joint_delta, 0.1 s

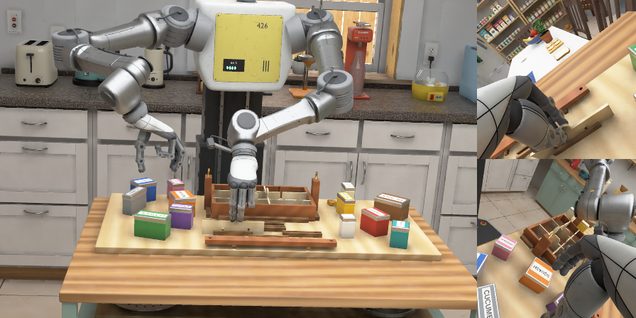R joints 55 67 -54 93 117 -74 -70, 604 -322 161, -1 0 -100, -16 99 0, 68, tips 12 9 134, 26 93 136, 7 93 136, -11 43 71. L joints 71 10 -86 68 31 -62 84, 734 -133 71, 7 0 -100, -99 13 -7, 1, tips 17 -40 135, 26 -58 136, 7 -58 136, -11 -44 71. Torso joints 829. Base. Camera 2474 -485 715, -94 19 -27, 18 98 5

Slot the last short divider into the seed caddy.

R500500500500500500500501t500500500i500500500m500501500r500500500 L501503502505501497499499t502485494i498506497m499504497r500500498 B500500500
